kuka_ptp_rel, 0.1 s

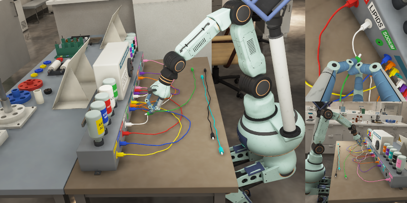R joints -16 -3 113 -21 29 104, 515 104 79, 49 2 -87, 25 -96 12, 5, tips 0 -6 145, -11 -5 126, -6 13 149. Torso joints 12. Base. Camera 560 1313 767, -4 -88 -47, -99 9 -9

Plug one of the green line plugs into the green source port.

PTP_REL {A1 0.31, A2 1.53, A3 -1.32, A4 -2.86, A5 -0.17, A6 5.79}
GRIP(0.0)
